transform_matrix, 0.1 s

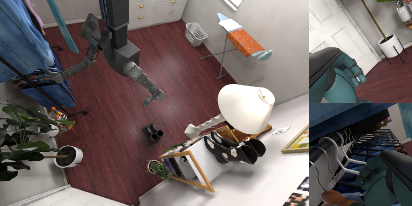R 578 -515 949, 75 -48 -45, -52 -85 5, 33, tips 15 23 124, 23 71 125, 6 71 125, -10 40 66. L -60 353 659, 38 0 -93, -93 0 -38, 32, tips 15 -23 124, 24 -71 125, 6 -71 126, -10 -40 66. Base. Camera 547 701 2167, -42 -16 -89, -65 74 17
right matrix: 0.410 -0.520 0.749 0.578 -0.200 -0.853 -0.482 -0.515 0.890 0.048 -0.453 0.949; gripper: 0.033; thumb: 0.015 0.023 0.124; index: 0.023 0.071 0.125; middle: 0.006 0.071 0.125; ring: -0.010 0.040 0.066
left matrix: 0.004 -0.926 0.377 -0.060 -1.000 -0.004 0.001 0.353 0.001 -0.377 -0.926 0.659; gripper: 0.032; thumb: 0.015 -0.023 0.124; index: 0.024 -0.071 0.125; middle: 0.006 -0.071 0.126; ring: -0.010 -0.040 0.066
base: 0.000 0.000 0.000

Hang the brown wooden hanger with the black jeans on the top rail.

right matrix: 0.410 -0.520 0.749 0.599 -0.200 -0.853 -0.483 -0.525 0.890 0.048 -0.453 0.950; thumb: 0.015 0.024 0.124
left matrix: 0.004 -0.926 0.378 -0.059 -1.000 -0.004 0.001 0.353 0.001 -0.378 -0.926 0.659; thumb: 0.015 -0.024 0.124; middle: 0.006 -0.070 0.126; ring: -0.009 -0.041 0.066
